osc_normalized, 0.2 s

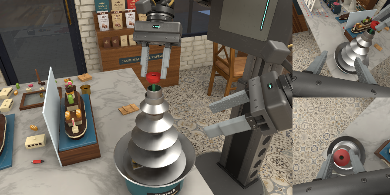R 589 122 390, 34 34 -88, 70 -71 -1, 38. L 568 312 368, 53 -62 -58, -76 -65 0, 68. Base. Camera 833 530 615, -41 -75 -53, -87 49 -2

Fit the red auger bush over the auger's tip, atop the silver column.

[0.009, 0.002, -0.034, 0.000, 0.001, -0.014, 0.39, 0.000, 0.000, 0.000, 0.000, 0.000, 0.000, -0.23, 0.000, 0.000, 0.000]
